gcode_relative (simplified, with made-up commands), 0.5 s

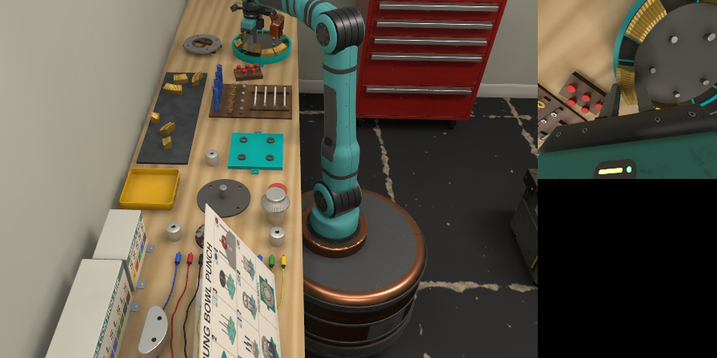R 521 -431 69, 0 0 -100, -8 -100 0, 26. Camera -95 1352 1061, 22 -71 -67, -95 -30 1

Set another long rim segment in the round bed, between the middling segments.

G91 G1 X-0.2 Y-0.1 Z-20.9 A0.0 B0.0 C0.0 S0.0
